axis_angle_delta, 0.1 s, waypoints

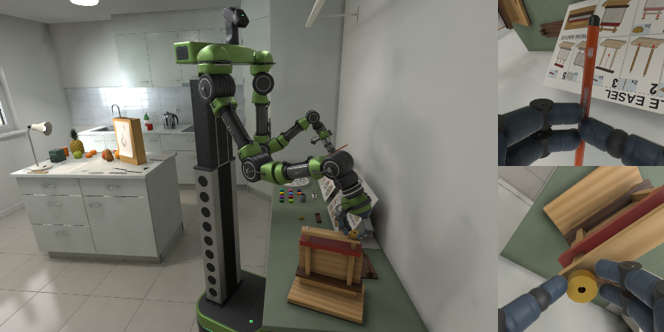R 684 -370 1129, -2 22 -98, -92 39 10, 25, tips 0 -20 144, 12 20 145, -12 23 146. L 468 300 1194, 58 -43 -69, 10 88 -47, 0, tips 0 7 128, 12 -7 130, -12 -7 130. Base. Camera 773 -1192 1618, -47 83 -32, 88 48 -3

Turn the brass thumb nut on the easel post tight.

right position: 0.1 0.1 -0.1; gripper: 2.4; thumb: 0.0 -0.1 0.0; index: 0.0 0.0 0.0; middle: 0.0 0.0 0.0
left position: 0.0 0.0 0.0; rotation: 0.86 -0.51 -0.03 0.4; thumb: 0.0 -0.8 -0.2; index: 0.0 1.8 -1.8; middle: 0.0 1.8 -1.8
base: 0.0 0.0 0.0
